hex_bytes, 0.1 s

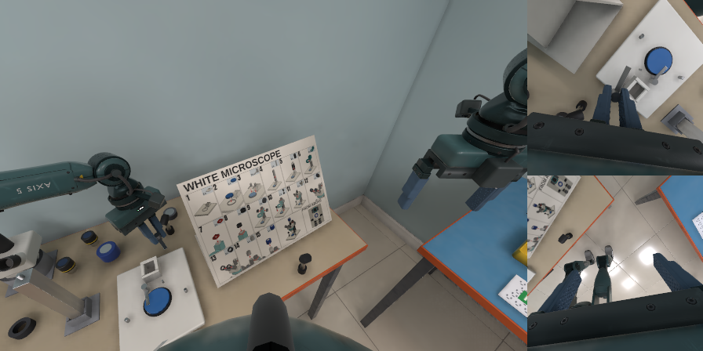R 305 280 249, -1 100 0, 100 1 -2, 110. L -273 482 311, 20 97 -12, -54 0 -84, 13. Base. Camera 611, 0 66 75, 100 0 0

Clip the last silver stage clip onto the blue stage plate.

80080080080080080000086B8A18C27D58228C1FF6800800800
